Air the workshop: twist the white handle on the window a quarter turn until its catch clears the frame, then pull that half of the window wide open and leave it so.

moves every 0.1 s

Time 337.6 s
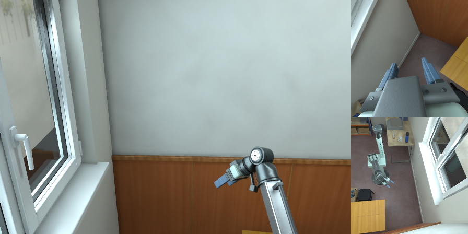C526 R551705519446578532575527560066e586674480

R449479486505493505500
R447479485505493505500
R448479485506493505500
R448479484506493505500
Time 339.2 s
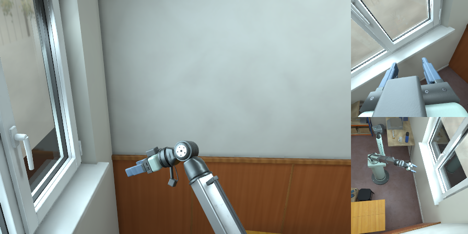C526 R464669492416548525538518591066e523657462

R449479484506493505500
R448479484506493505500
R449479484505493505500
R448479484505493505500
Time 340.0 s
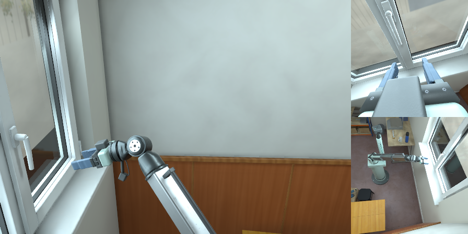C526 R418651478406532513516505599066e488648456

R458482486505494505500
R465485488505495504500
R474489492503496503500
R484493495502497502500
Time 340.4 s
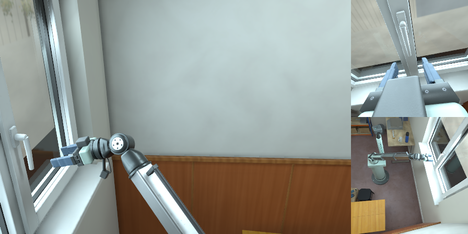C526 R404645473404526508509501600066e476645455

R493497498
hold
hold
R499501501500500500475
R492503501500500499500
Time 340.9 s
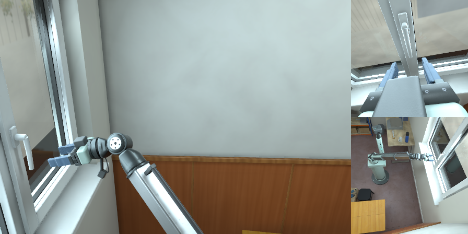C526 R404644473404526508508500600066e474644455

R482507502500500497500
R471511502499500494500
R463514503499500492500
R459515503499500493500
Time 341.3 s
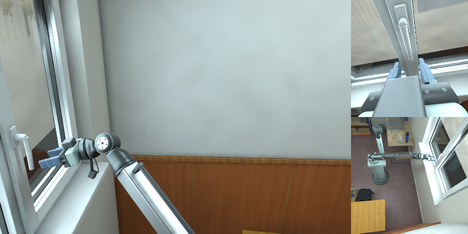C526 R393649473406533508508500600045e463644456

R461514504499500495500
R466511502500500497500
R473509503
R481506501
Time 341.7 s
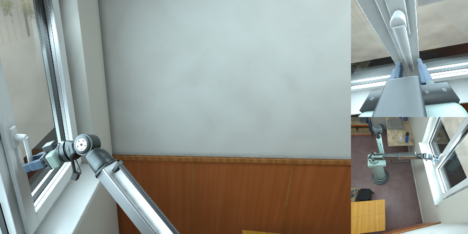C526 R378654475408538508508500600041e448646458

R488504501500500500460
R494502501
R497501501
R499500500
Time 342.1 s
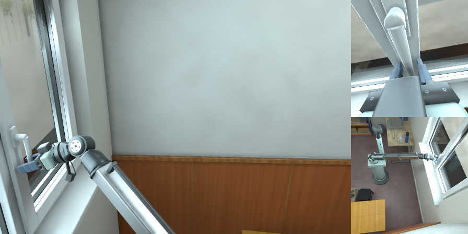C526 R375655475408538508508500600037e445647458

hold
hold
hold
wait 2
R500500504502500500500
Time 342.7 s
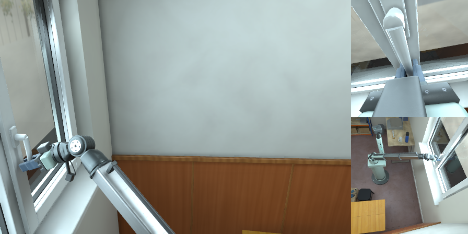C526 R375655475408538508508500600021e445647458

R501500509505500500500
R502499517510500499500
R502498524514500499500
R503495530519501498500
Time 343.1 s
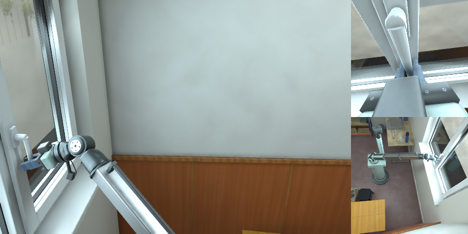C526 R375655477408537510507493599021e445647459

R503493531521501498500
R503491531521501498500
R503488530521501499500
R503486529521501499500
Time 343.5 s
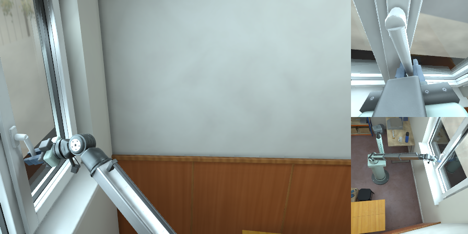C526 R375653484409536519507466594021e445646460

R503484528521501499500
R503482527521501499500
R502480525520501499500
R502478524521501499500
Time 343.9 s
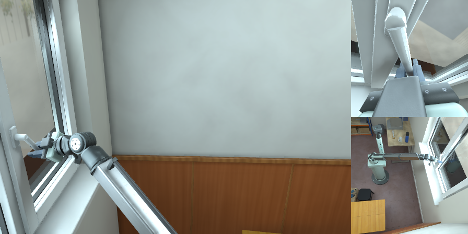C526 R376650491409531529505441580021e445645462

R502476522521501499500
R502474520521501500500
R502473518521501500500
R502472516521500500500
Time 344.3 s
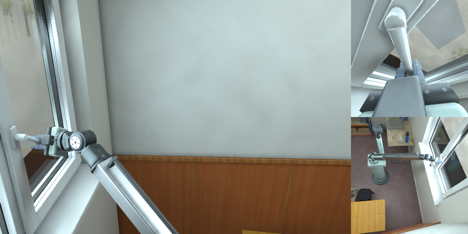C526 R376644497410523538503418558021e445644462

R501470514521500500500
R501470512521500500500
R501469510521500500500
R501468508521500500500
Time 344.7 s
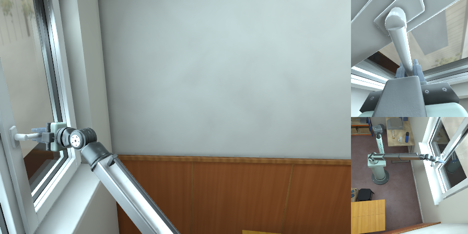C526 R377637501411514543501406533021e445643463

R501467505521500500500
R500469503519500500500
R500466501516500500500
R500470500512500500500
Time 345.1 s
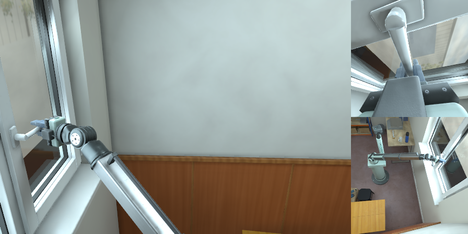C526 R377630502411504545499400507021e445641463

R500474499508500501500
R500479498
R500482498
R500488498
R500493498
R500494498
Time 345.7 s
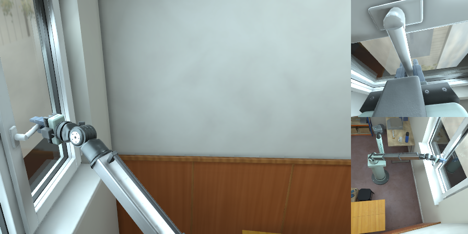C526 R377628502411502545498400499021e445641463

R500495498
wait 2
R500500498499500502517
R500500497
R500500496499501501500
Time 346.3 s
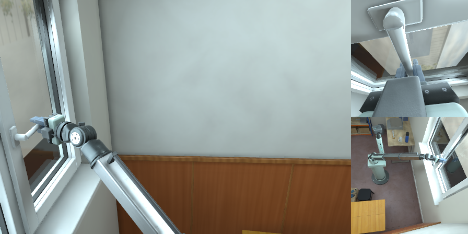C526 R377628502411501545499400500021e445641463

hold
R500500495500502501500
R500500496500504501500
R499500490500507500500
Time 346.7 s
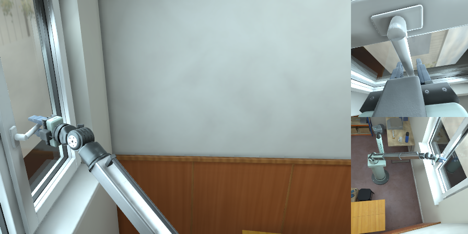C526 R377628500413500549500400500038e444642460

R500500487500510500500
R500500481500514500500
R500500478500516500500
R500500475500517500500
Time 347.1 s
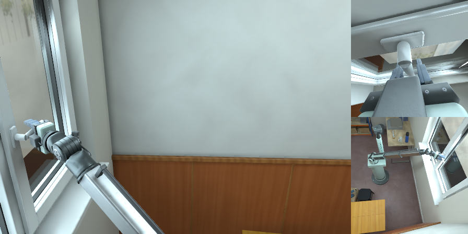C526 R377628492424500565500400500038e439642446

R501501477500518500500
R501500476500518500500
R501500478500518500500
R501500481500515500500
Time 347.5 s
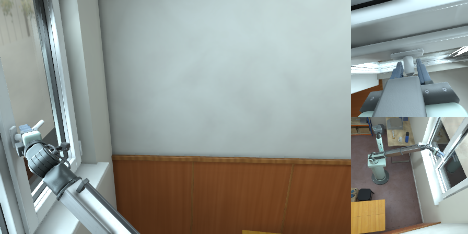C526 R377628482443500582500400500038e430642427

R501500486500510500462
R501499492500506500500
R500499496500503500500
hold
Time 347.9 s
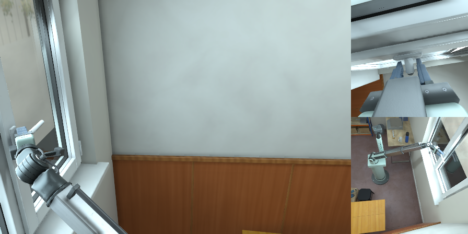C526 R377628479449500586500400500035e425641421

hold
hold
hold
hold
hold
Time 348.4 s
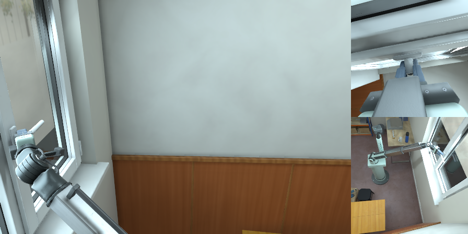C526 R377628479449500586500400500020e425641420

R503501500
R506501500500499500500
R511501500500498500500
R515501500500497500500
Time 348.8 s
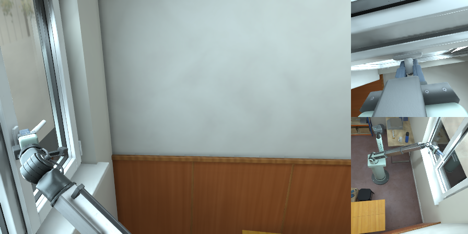C526 R380628479447500585500400500020e428641421

R521501501500496500500
R526501501500495500500
R533501502500494500500
R539501504500494500500
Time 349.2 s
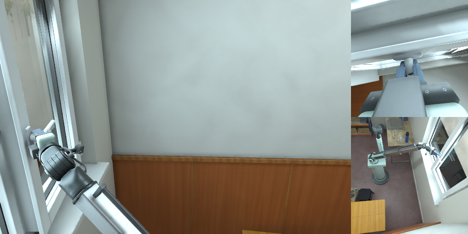C526 R391628479439500579500400500020e442642423

R546501507500494500500
R550501509500494500500
R553501512500495500500
R552501514500495500500
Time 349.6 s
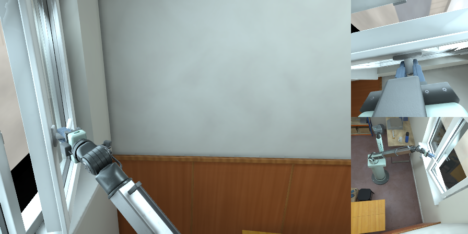C526 R411628483430500572500400500021e464643429

R551501517500495500500
R551501519500494500500
R549501521500495500500
R547501523500495500500
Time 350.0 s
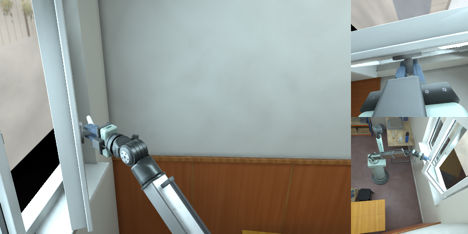C526 R431628490423500563500400500021e487644439

R546501526500495500500
R545501527500495500500
R544501530500495500500
R543501532500495500500
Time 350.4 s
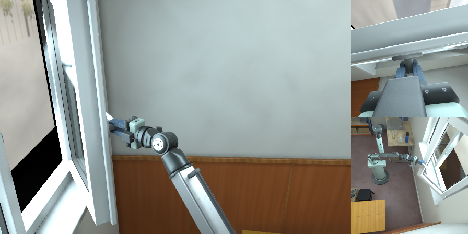C526 R449628500416500554500400500021e507644453

R541501534500495500500
R540501535500495500500
R538501538500494500500
R537501540499494500500
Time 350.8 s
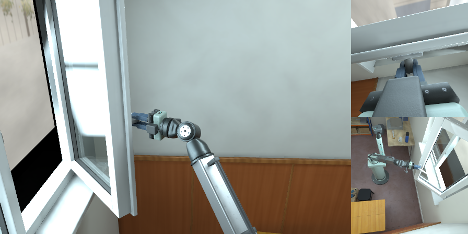C526 R463628512411499545500400500021e524644470

R534501541499495499500
R533501542500495499500
R531501545500495500500
R529501546500495500500
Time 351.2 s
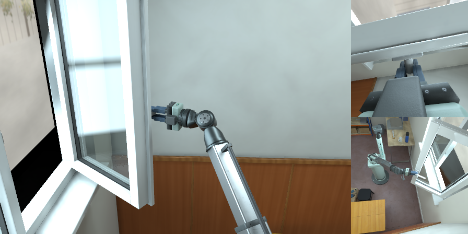C526 R477628528406500535500400500021e539643490

R527501547500495500500
R525501547500495500500
R522501548500494500500
R521501550500494500500
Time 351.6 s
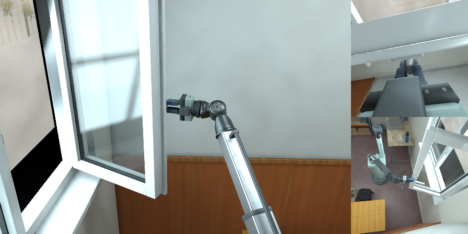C526 R488628548403499523501400500021e550643512

R517501547500495500500
R514501544500496499500
R510501538500497499500
R507501534500498499500
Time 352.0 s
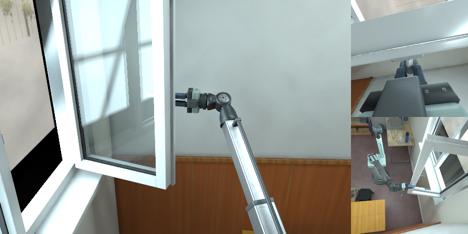C526 R494628564401500515500400500021e556642534

R504501527500498500500
R503501523500499500500
R501501515500499500500
R499501510500499499500
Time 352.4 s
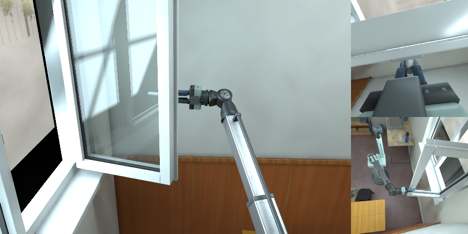C526 R496628571401499510501400500020e559641544

hold
hold
R497501501
hold
R500500500500500500500
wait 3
R499500500500500500515
hold
hold
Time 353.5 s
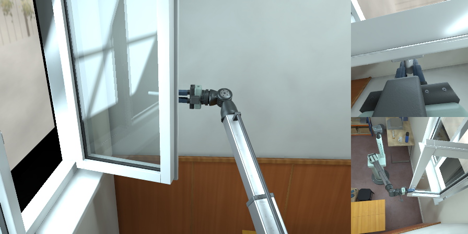C526 R497628572400499510501400500020e559641546

hold
hold
hold
hold
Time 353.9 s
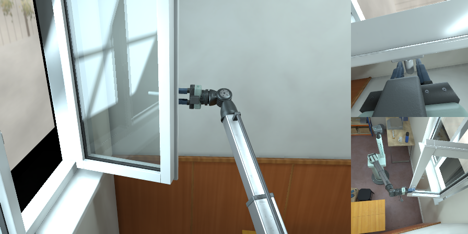C526 R496628572400499510501400500035e559641546

hold
R511501501500501499516
R523501502
R540500502
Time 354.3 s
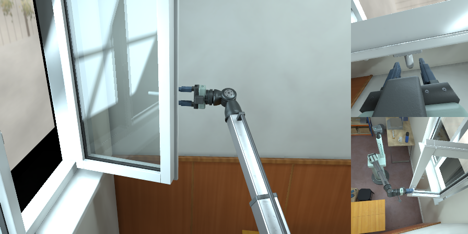C526 R501628572401500511500400500051e563641546

R548500502
R557499502
R555500502
R544500501
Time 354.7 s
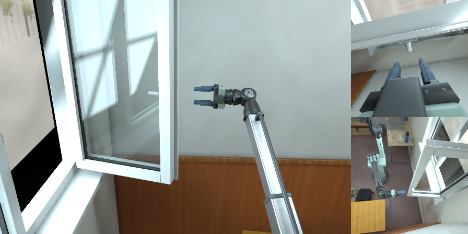C526 R522628573401500511500400500051e582641547

R534500501
R516500500
R507500500
R499500500
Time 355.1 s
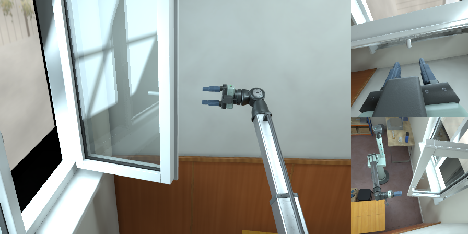C526 R531628574401500511500400500051e591641547

hold
hold
R500500500
hold
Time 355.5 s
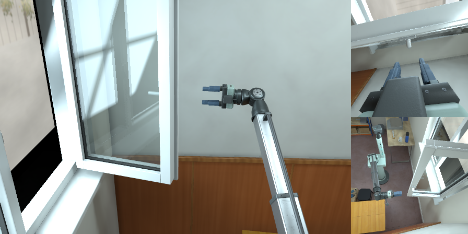C526 R531628574401500511500400500051e590641547

hold
hold
hold
hold
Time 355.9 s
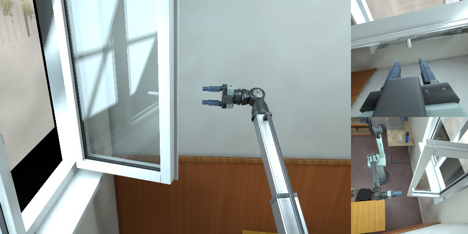C526 R531628574401500511500400500051e591641547

done
